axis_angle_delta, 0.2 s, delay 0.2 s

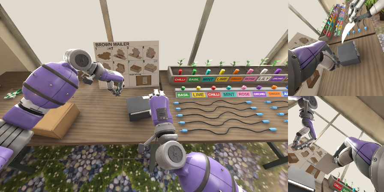R 489 -40 195, 90 6 -43, 42 9 90, 0, tips 15 41 123, 21 51 125, 4 51 125, -12 48 121. L 561 119 153, 0 0 -100, -51 86 0, 0, tips 14 -38 124, 21 -48 125, 4 -49 125, -12 -51 122. Base. Head -1 45. Camera 163 -2 531, 71 -1 -71, -1 -100 0

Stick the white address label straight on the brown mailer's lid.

right position: 0.0 0.1 0.0; thumb: 0.1 1.1 -0.4; index: -0.1 -0.9 -0.4; middle: 0.0 -0.6 -0.3; ring: 0.0 -0.1 0.0
left position: 0.0 0.1 0.0; rotation: -0.97 -0.23 0.07 0.1; thumb: 0.0 -0.3 -0.1; index: 0.0 -0.1 0.0; middle: 0.0 0.0 0.0; ring: 0.0 -0.1 0.0
base: -0.2 2.2 -0.4
